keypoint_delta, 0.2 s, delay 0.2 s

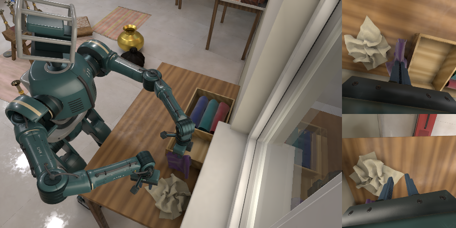R -47 984 434, -1 100 0, -98 -1 18, 31. L 103 957 573, 0 100 -1, 39 1 92, 3. Base. Camera 1102, 5 76 65, 100 -6 0

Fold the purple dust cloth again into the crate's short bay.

L509512522501501499497499490
